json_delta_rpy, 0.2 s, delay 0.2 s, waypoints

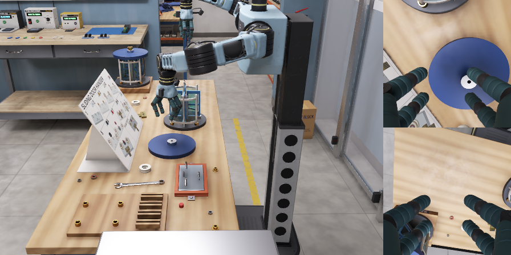R 367 -410 321, 2 2 -100, -26 96 1, 40, tips 19 -28 131, 19 28 131, -19 28 131, -19 -29 131. L 420 156 122, 3 0 -100, -89 45 -3, 47, tips 19 32 131, 19 -32 131, -19 -32 131, -19 32 131. Base. Camera 260 1585 755, 4 -90 -44, -100 -4 -1

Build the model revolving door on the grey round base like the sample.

{"right": {"position": {"x": -1.3, "y": 0.4, "z": 0.5}, "rotation": {"roll": -0.1, "pitch": -0.1, "yaw": 0.0}, "thumb": {"thumb_x": 0.1, "thumb_y": -0.4, "thumb_z": 0.2}, "index": {"index_x": 0.0, "index_y": 0.8, "index_z": 0.1}, "middle": {"middle_x": 0.0, "middle_y": 0.5, "middle_z": 0.1}, "ring": {"ring_x": 0.0, "ring_y": -1.0, "ring_z": 0.1}}, "left": {"grip": 0.43, "thumb": {"thumb_x": 0.0, "thumb_y": 0.9, "thumb_z": 0.0}, "index": {"index_x": 0.0, "index_y": -0.6, "index_z": 0.1}, "middle": {"middle_x": 0.0, "middle_y": -0.4, "middle_z": 0.0}, "ring": {"ring_x": 0.0, "ring_y": 0.9, "ring_z": 0.1}}, "base": {"forward": 18.9, "left": -65.0, "turn_left": 11.8}}
